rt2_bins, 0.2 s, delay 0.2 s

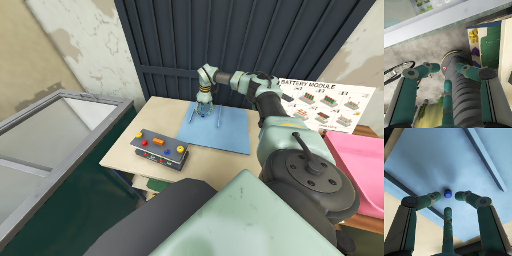R 545 -484 874, 0 0 -100, -84 54 0, 33, tips 0 -24 146, 21 12 147, -21 12 146. L 387 325 1064, -1 0 -100, 79 -61 0, 37, tips 0 27 146, 23 -13 146, -23 -13 146. Base. Head -37 47. Camera 89 -48 1394, 54 -41 -73, -60 -80 0

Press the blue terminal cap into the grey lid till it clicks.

0 129 128 126 128 128 128 195 128 128 128 128 128 128 128 128 128 128 128 128 128 128 128 189 128 128 128 128 128 128 128 128 128 128 128 128 128 128
